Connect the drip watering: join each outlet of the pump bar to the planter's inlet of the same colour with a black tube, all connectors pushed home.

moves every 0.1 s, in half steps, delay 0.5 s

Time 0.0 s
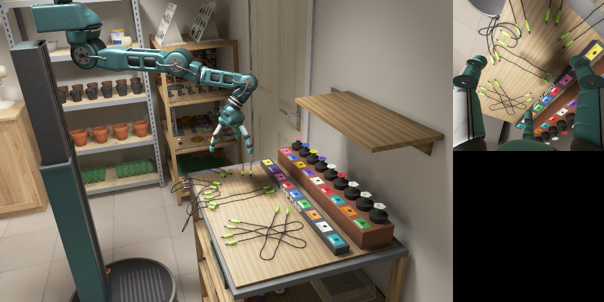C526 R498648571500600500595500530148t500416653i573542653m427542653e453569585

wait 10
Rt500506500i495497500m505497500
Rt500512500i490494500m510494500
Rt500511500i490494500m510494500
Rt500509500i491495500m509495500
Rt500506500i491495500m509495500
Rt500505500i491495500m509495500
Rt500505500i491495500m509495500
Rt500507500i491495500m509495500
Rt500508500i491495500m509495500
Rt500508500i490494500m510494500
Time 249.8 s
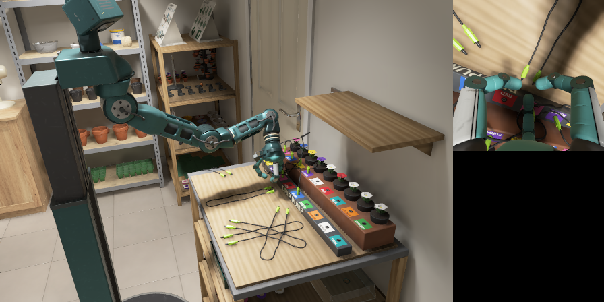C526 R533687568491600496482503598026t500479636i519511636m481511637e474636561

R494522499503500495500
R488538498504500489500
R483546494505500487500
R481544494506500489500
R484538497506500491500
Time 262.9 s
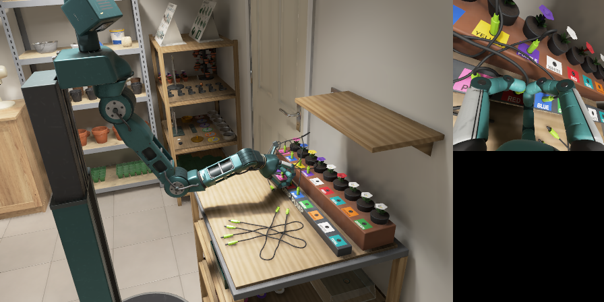C526 R555684565583556506513492401002t500486636i503502636m491505635e446666536

R496548501i477487477m521488480
hold
hold
R494538501
R496528501
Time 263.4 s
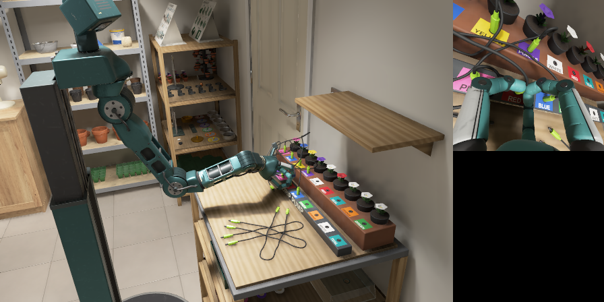C526 R554686565583555506513492401001t500487636i503501635m492505635e445667536

R496514499
R498500500
R500492500t500519485i477487476m521488479
R500486500
Rt500516488i480488479m519489482
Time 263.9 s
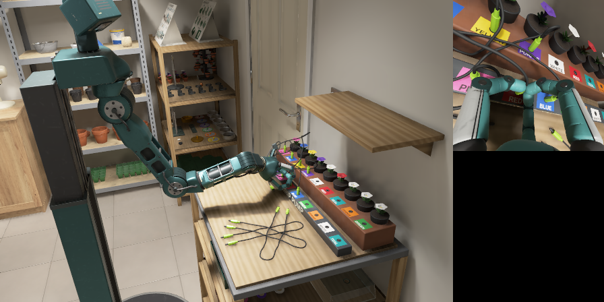C526 R555686565584554506512492401001t500487636i503502635m492505635e445667536

Ri480489480m519489482
Ri480488478
Rt500517486m520488480
hold
Rt500511490i487493485m514492486
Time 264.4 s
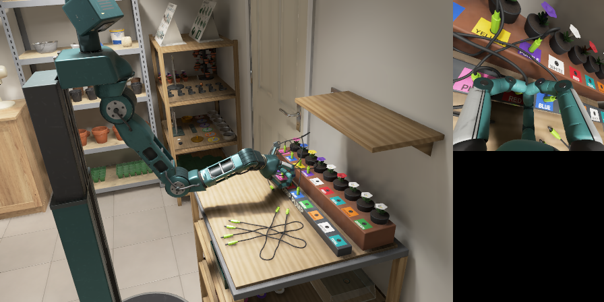C526 R555685565581558506513492401000t500489636i501501636m492504635e446666536

Rt500499497i504502496m501499496
Rt500491501i516509500m491505500
Rt500490501i519511501m490506501
R496494499t500491500i517510502
R496504499t500494499i507504501
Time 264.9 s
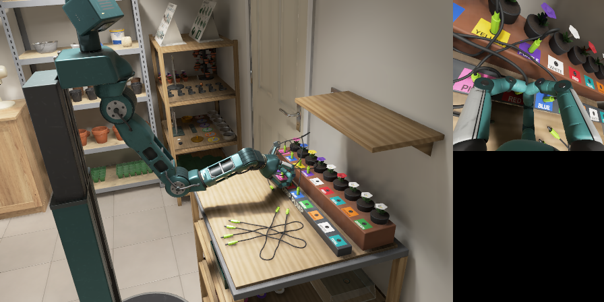C526 R555685565582557506513492401000t500489637i501500636m492505636e446666536

Rt500499499
Rt500501500i499499500
hold
R496502499
R490500500t500501500
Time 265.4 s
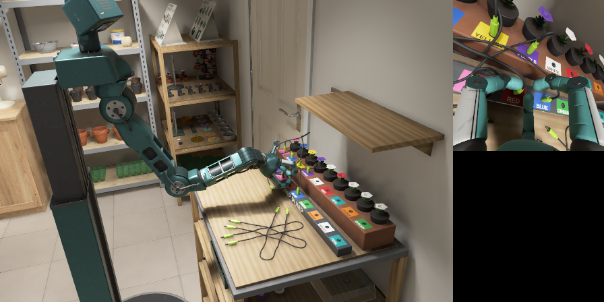C526 R555683565582557506513492401024t500479637i517510636m483510636e446666536

R482498498
R470492498
R458488498
R451480498
R452478496
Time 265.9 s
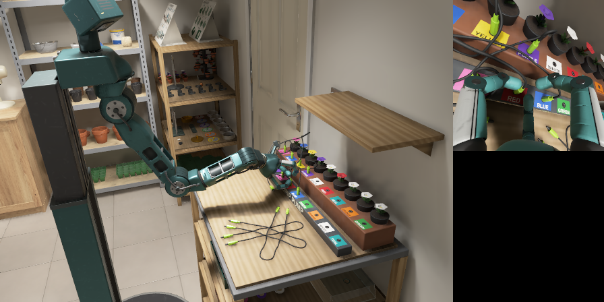C526 R554684565582557506513492401027t500478637i519511636m481511636e446666536

R464480497
R478488498
R490494500
hold
R500500500
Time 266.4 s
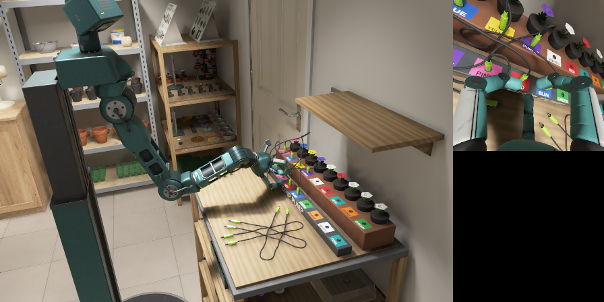C526 R545681564582557506513492401026t500479636i519511636m481511636e439669536

hold
R498502500502500502500t500497500i502501500m498501500
R495504505504500509500t500491500i507504500m493504500
R490506510511500518500t500487503i512507504m488507504
R480510518518500534500t500486509i515509512m485509512
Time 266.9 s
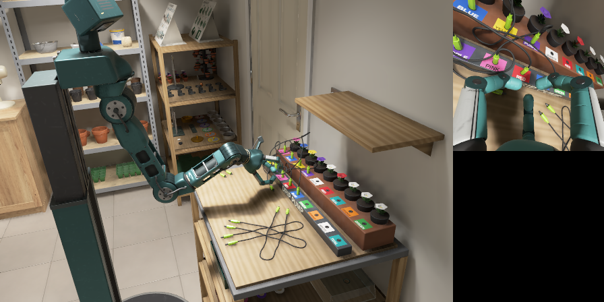C526 R540678564582557506513492401026t500479636i519511636m481511636e435671535

R471514525523498548500t500484515i516509515m484509515
R465512532519494555500t500483512i516509511m484509511
R464508538512488560500t500487506i511506505m489506505
R472506539499480557500
R480506537487476553500t500497500
R483508531476480550500t500497500
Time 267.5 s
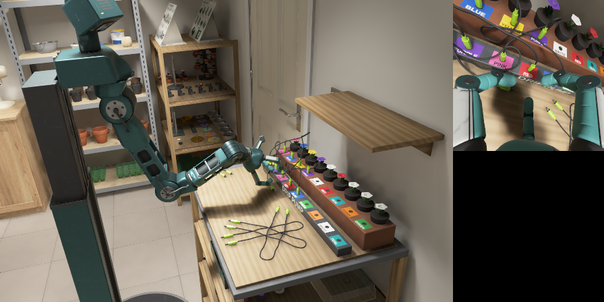C526 R537680566572568511513502401051t500466640i529517641m471517641e438670535

R483510521469486545500
R485508511471494533500
R487504503480498520500
R492502500490498510500
hold
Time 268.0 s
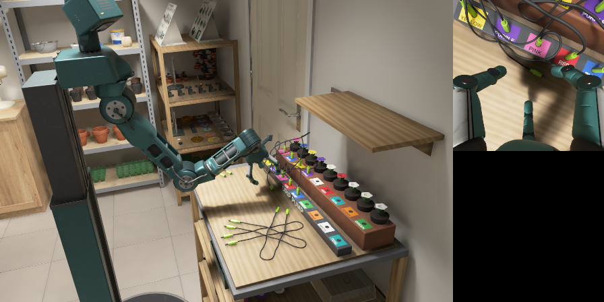C526 R527683576527594520521515403087t500449652i545526652m455526652e456660539

hold
hold
R505514503
R509528504500502498500
R512540502
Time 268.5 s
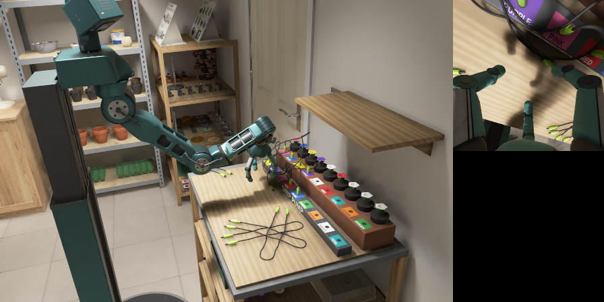C526 R523685578500600500525500403089t500447652i546526652m454526652e467650546

R512544502
R506540501
R498530502
R484520501
R471508502
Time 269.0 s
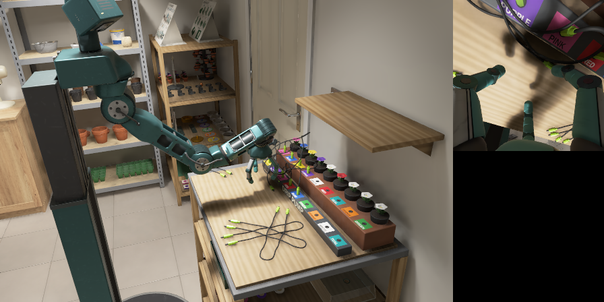C526 R524687579500600500525500403089t500447652i546526652m454526652e467650546

R461502502
R458502504
R458502504
R459502502m498501500
R459500502m498501501
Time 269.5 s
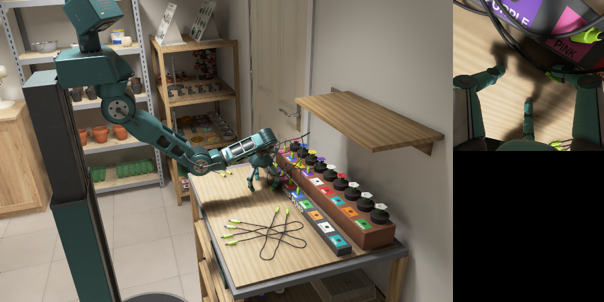C526 R525697579500600500524500403089t500447652i546526652m454526652e465652546

R463498503m497502501
R477486502
R494474501m499500500
R504472501m501500499
R506478499
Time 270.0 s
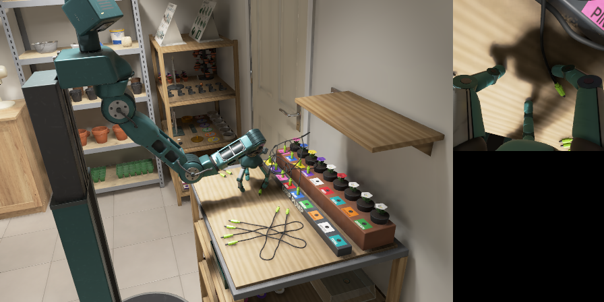C526 R513698580501600500524500403089t500447652i546527652m455526652e457659545

R504486499m501500500
hold
hold
hold
hold
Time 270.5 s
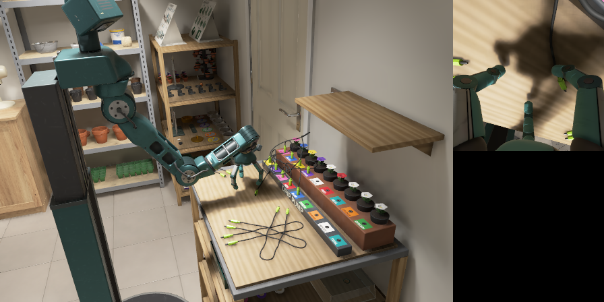C526 R508693580501600500524500403091t500447652i546527652m453527653e454661546

hold
R500492500501500496500t500506500i495497500m505497500
R502484500502500490500t500511497i490494497m510494497
R510474500503500486500t500512495i489494495m510494495
R522468500503498486500t500511491i490494491m510494491
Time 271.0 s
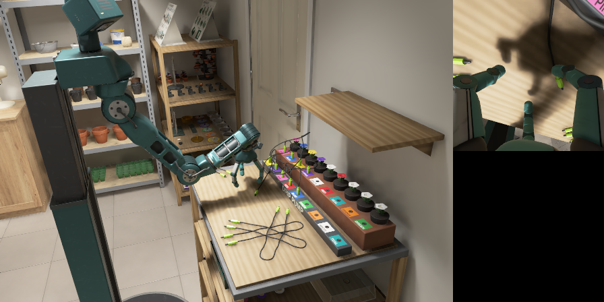C526 R509691580500600500524500403090t500447652i546527652m454527653e455660546

R539474500502498490500t500511488i489494487m511494487
R547488497501498496500t500513489i490494489m510494489
R541500498500498500500i491495493m509495493
R529506498498498502500i492495498m508495498
R515506499i495497499m505497499
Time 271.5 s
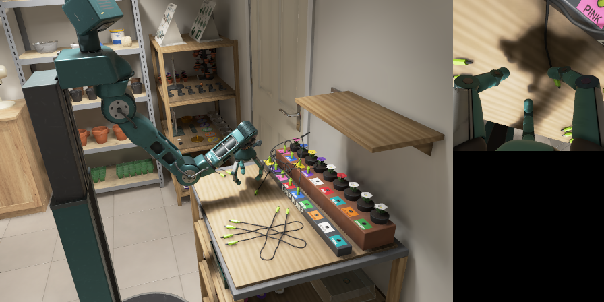C526 R510688580507600502524500403071t500457650i538522650m462522650e454660545

R504502499500500500500t500502500i496498500m505497500
Rt500505500i497498500
Rt500502500i499500500m501500499
Rt500508496i492495495m508495494
Rt500502500i499500500m501500500
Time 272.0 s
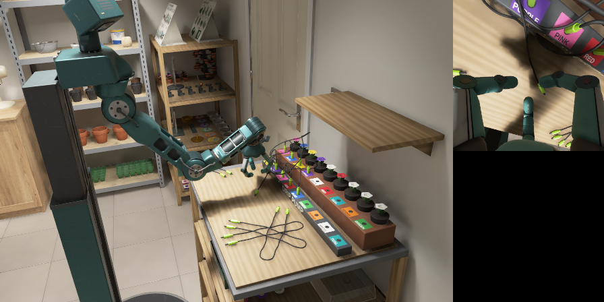C526 R520686580510599502526499404038t500473637i523513636m477514637e461655546

R500502502t500504498i494497497m506497497
Rt500508496i489493493m511494493e496492499
Rt500499502i503502502m497502502e492484498
Rt500497503e491476496
Re489474496
